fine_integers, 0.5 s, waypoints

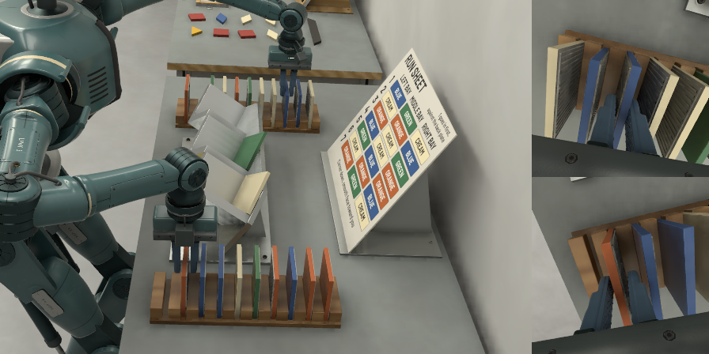R 325 -365 94, 1 0 -100, 100 1 1, 18. L 554 375 95, 0 0 -100, -100 -1 0, 12. Base. Camera 376 -1442 982, 6 84 -54, 100 -3 7
32506,-36523,9381,22078,22280,153,1838,55368,37503,9485,22335,-22063,21,1234,0,0,0

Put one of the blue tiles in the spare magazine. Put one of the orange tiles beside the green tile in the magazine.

32551,-36538,9973,22078,22276,164,38,55410,37495,10093,22333,-22061,15,18,6,0,0
